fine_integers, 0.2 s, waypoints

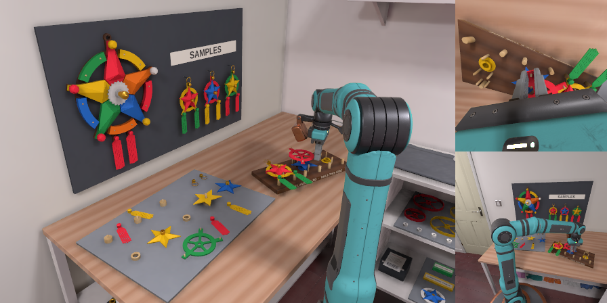R 244 -533 92, 1 0 -100, 3 100 0, 13. Camera 85 719 708, 36 -82 -44, -92 -39 -1
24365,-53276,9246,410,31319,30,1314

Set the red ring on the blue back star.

23126,-54460,8046,379,31376,-32,905
